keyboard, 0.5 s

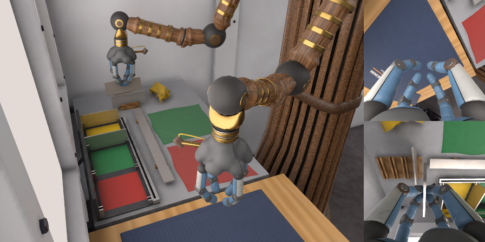R -292 635 1338, -7 100 -3, -42 -6 -91, 6, tips 0 -13 177, 12 2 178, 1 13 178, -11 -2 177. L 89 585 564, 0 100 0, -48 0 88, 28, tips 0 24 179, 23 0 179, 0 -23 178, -23 0 178. Base. Camera 794, -1 54 84, 100 2 0

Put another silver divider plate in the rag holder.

R> d13 f1 s119 x6 index 0 -1 0 ring -1 1 0
